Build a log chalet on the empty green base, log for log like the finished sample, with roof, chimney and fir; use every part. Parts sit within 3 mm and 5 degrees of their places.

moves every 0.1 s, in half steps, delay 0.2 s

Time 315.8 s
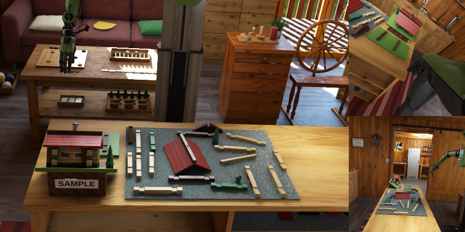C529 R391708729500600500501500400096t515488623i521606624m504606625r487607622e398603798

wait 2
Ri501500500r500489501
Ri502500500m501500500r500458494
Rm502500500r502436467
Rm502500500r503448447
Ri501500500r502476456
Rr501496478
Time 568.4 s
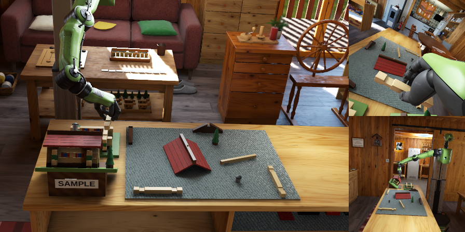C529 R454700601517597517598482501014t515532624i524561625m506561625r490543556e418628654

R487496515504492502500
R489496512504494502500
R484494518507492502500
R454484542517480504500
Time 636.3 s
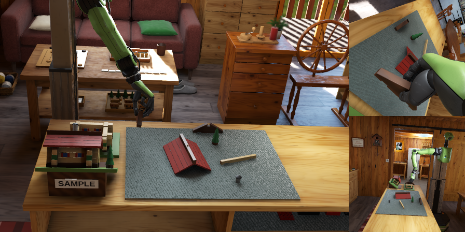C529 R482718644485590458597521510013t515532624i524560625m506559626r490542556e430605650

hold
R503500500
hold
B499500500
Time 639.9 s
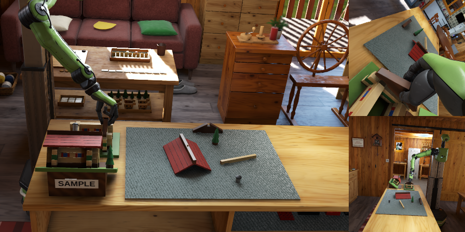C529 R447728639500596471599503512013t515531624i523561625m506559626r490543555e376625652

R496500501504492499500
R497504500503492497500
R497506500
R499508501500500497500
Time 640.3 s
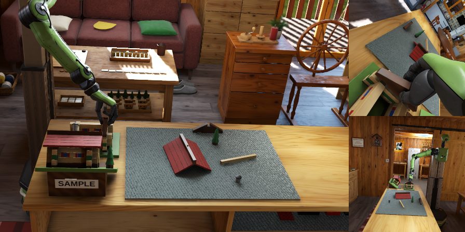C529 R446729639501596473599503515013t515531624i523561625m506559626r490543555e377624652

R499508501t498513496m500491495
R500510500499500496500
R500508500
R500506500
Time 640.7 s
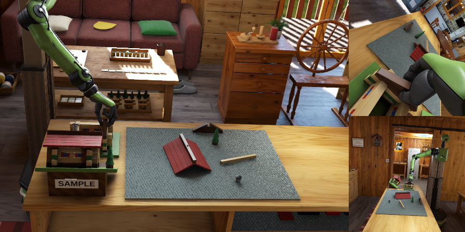C529 R446730640503596473599501516013t515531624i523561625m506559626r490543555e375627653

hold
hold
Rt499509498i500497499m499493497
Rt500503499i500499500m500497499
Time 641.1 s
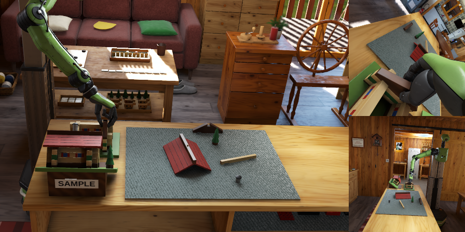C529 R446731640505596472599500516013t515531624i523560625m506559625r490543555e374629654

Rt500499500i500501500m500501500
Rt500498500i500502500m500502500
Rt500497500i500504500m500503500
Rm500503500
Rt500499500
Rm500503500r500499504
R501498501t500498500i500503500m500505500r500499505
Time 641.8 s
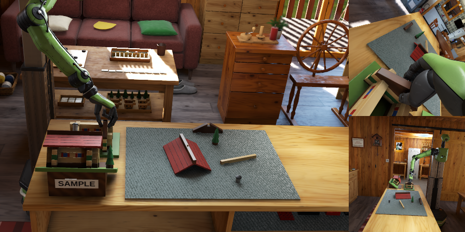C529 R446731639505596472599500516020t515528625i524564625m506562625r490543555e374629654

R503486500500500503500m500505500r500500507
R504474499500500508500m500503500r500499506
R504460499499500514500r500499505
R508456503501502518500r500498503
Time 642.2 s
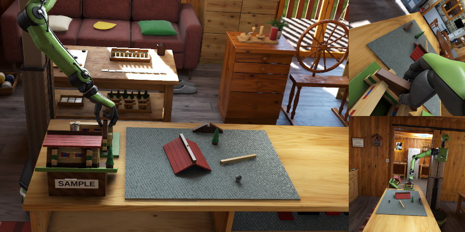C529 R446730639504596472599501516026t515526625i524567625m506567625r490542560e375628653

R512468513499520511500r500499502
R513482520497540500500
R509490527498554489500
R507490534501560483500
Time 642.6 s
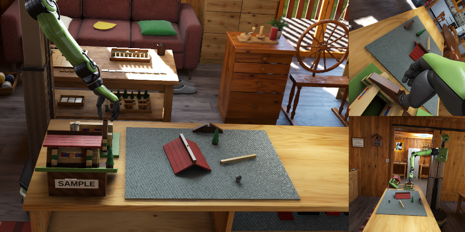C529 R448723640493596472599510511027t514526625i524568625m506568625r490540565e385614648

R505490541504564480500
R508490547507566480500
R507488550508562482500
R506488548508556485500
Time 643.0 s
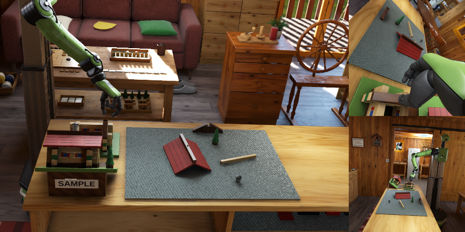C529 R449721646492597475597502475027t514526625i524568625m506568625r490540566e379621650

R505488538506542489500
R503492527505526493500
R501496513503512497500
hold
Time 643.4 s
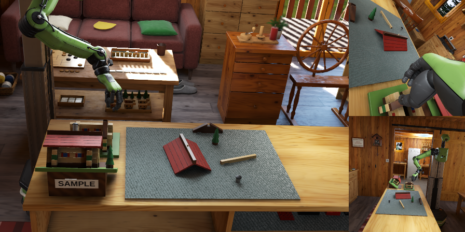C529 R451719657495599484577494436027t515526625i524568625m506568625r490540566e373636657

hold
hold
B505500500
B514500500
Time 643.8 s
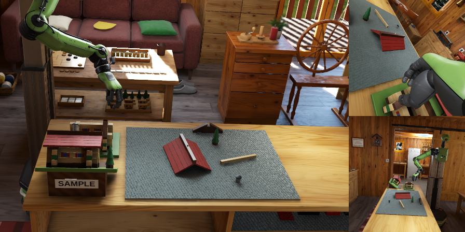C529 R451718659496599486571493430027t515526625i524568625m506568625r490540566e373638659

B524500500
B534500500
B542500500
B551500500
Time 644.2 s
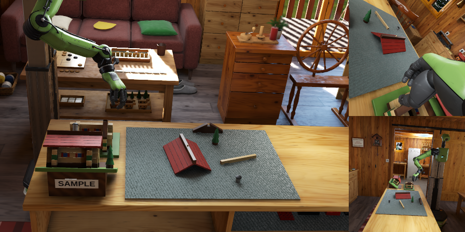C529 R457718660496599486571493430027t515526625i524568625m506568625r490540566e378638659

B557500500
B563500499
B567500499
B570500499
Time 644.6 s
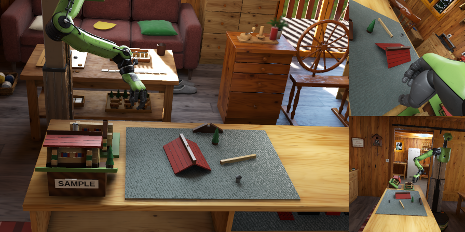C529 R479718662496599486571493430027t515526625i524568625m506568625r490540566e398638661

B571500500
B571500500
B570500500
B566500499
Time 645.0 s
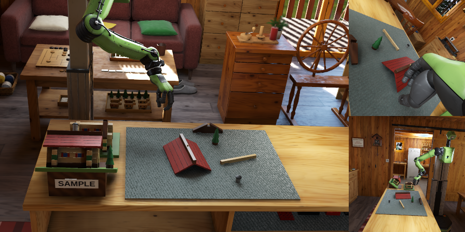C529 R505718664496599486571493430027t515526625i524568625m506568625r490540566e427638664

B561500499
B555500499
B548500500
B540500500
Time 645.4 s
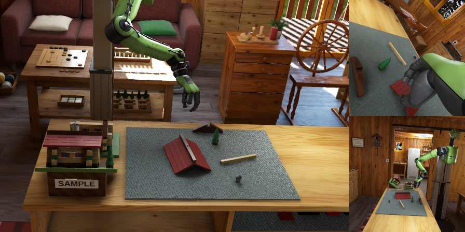C529 R536718666496599486571493430027t515526625i524568625m506568625r490540566e454638666

B531500500
B521500500
B510500500
hold
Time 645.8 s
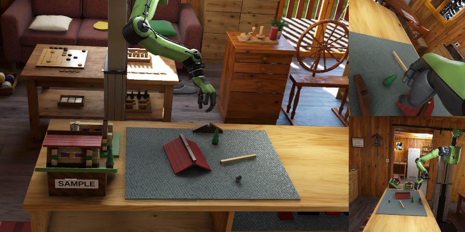C529 R550718668495599486571493430027t515526625i524568625m506568625r490540566e472638668

hold
hold
hold
hold
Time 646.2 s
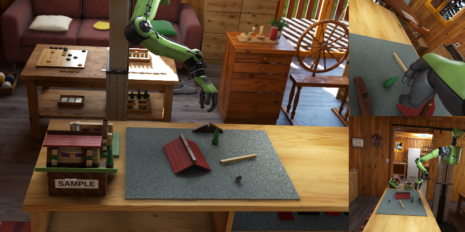C529 R552718668496599486571493430027t515526625i524568625m506568625r490540566e474638668

hold
hold
R497500500500502500500
R501502499501508499500
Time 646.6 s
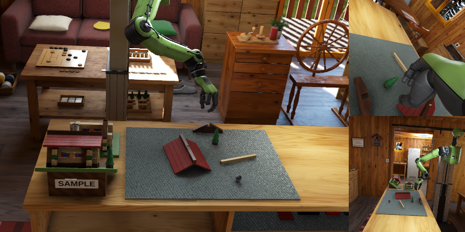C529 R553718668496599486571493430027t515526625i524568625m506568625r490540566e474638668

R506506497502518496500
R509514498505532493500
R510520502507544493500
R512528513510552493500
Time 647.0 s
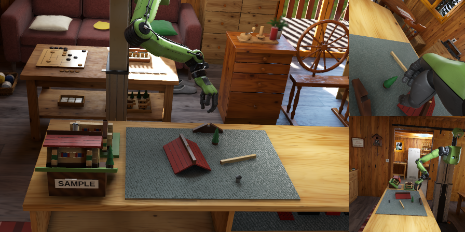C529 R553719667496599488564493423027t515526625i524568625m506568625r490540566e474640669

R514534525513556494500
R518538538517554495500
R519540545517546498500
R514536539514534501500
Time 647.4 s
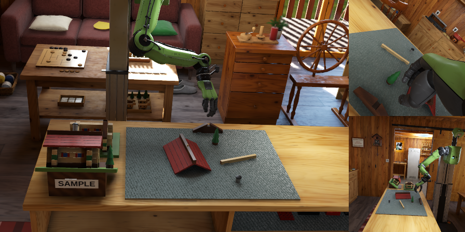C529 R556725671498600498530498405027t515526625i524568625m506568625r490540566e477656681

R509528524508520500500
R504514513506508500500
hold
R500500500
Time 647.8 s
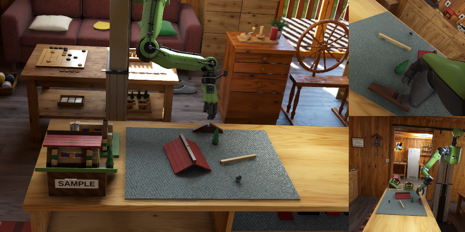C529 R559732679499600507509507401027t515526625i524568625m506568625r490540566e484666692

hold
R500500500500500500500
R500508500e500508500
R500522500e500522500
R500530500e500530500
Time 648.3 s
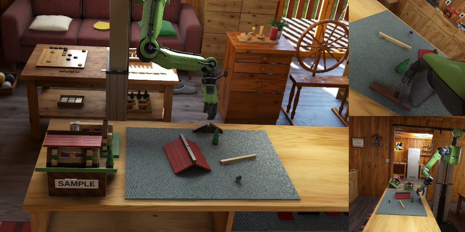C529 R559733679499600508509508401027t515526625i524568625m506568625r490540566e484667693

R501524501e500526500
hold
hold
hold
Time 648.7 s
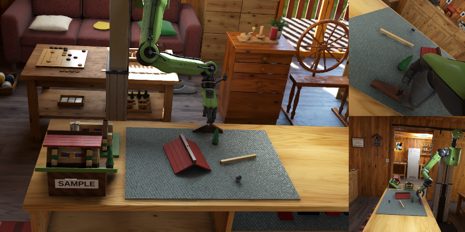C529 R559738679499600508509508401027t515526625i524568625m506568625r490540566e484671693

hold
R499516499503500500500
R499534499
R499542499506500500500
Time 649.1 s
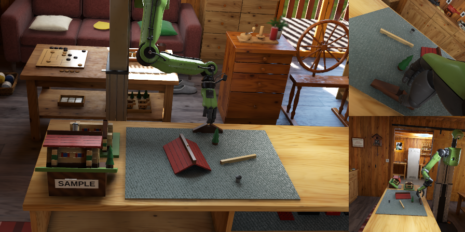C529 R559738679499600508509508401027t515526625i524568625m506568625r490540566e484672693

R500538500
R500532500504500499500
R500522500t500505500i500496500m500496500
R500512500t500506500i500495500m500495500
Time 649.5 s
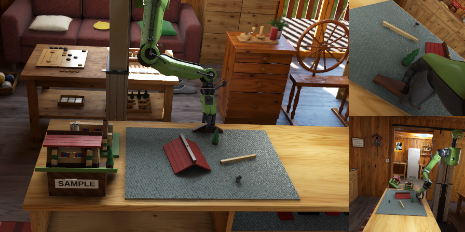C529 R559745679499599511509511401027t515526625i524568625m506568625r490540566e485674695

R500504500500500500500i500495500m500495500
Rt500505500i500494500m500495500
Rt500505500i500495500m500495500
Rt501500500i500499500m500494500
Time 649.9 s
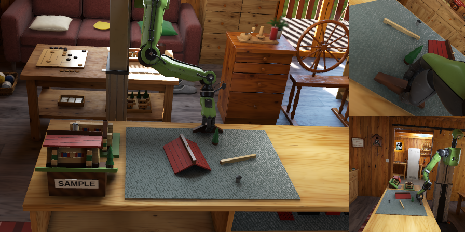C529 R559748679499599512509512401018t515530625i524563626m506564625r490540566e485674696

Rt501505498i500498499m500498499
Rt501511496i499496498m500497497r500500498
Rt501516495i499493498m499496497r500500497
hold
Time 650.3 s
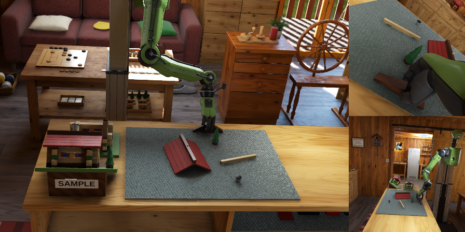C529 R559748679499599512509512401015t515530625i524561626m507561626r490540566e485674696

R500498500m499494498r500500497
R500484500497500500500t501512496r500500497
R500468500m500493497
R500452497493498501500r500500497
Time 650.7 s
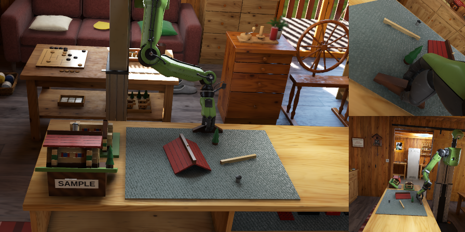C529 R559748679499599512509512401013t514533624i524561626m506562625r490540562e485674696

R495438488489494499500
R485434465483486499500r500501497
R472440439477476499500
R464448422476464500500
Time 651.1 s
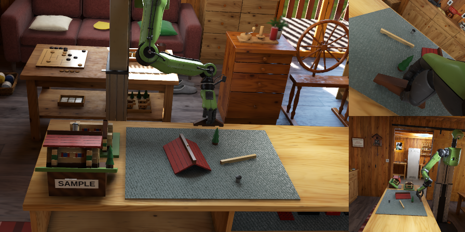C529 R558737677499600506512506401013t514533624i524561626m506561625r490540559e483671692

R462456416476452503500t502512497r500501499
R464466430481444509500
R467476449488440514500
R470488470496440517500i499493497r500501499
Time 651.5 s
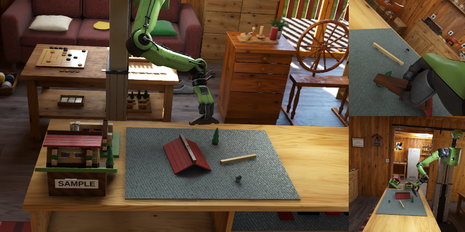C529 R550727660499599488540490409013t515532624i524561626m506561625r490542557e475653674

R472498487503442521500
R471508504509450522500
R471512513512458522500
R474512516509468519500
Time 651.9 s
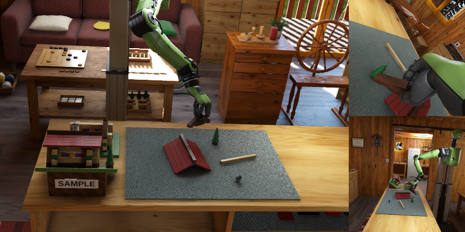C529 R545724654494599484572494431013t515532624i524560625m506561625r490543556e479627660

R480508513506478513500
R488504508504490507500
hold
hold
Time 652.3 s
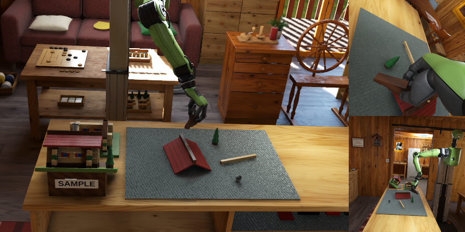C529 R539727657485598488587508451013t515532624i524560625m506561625r490543556e487617657

hold
R500494500e507492499
R500484500e507480499
R500472500e504470499
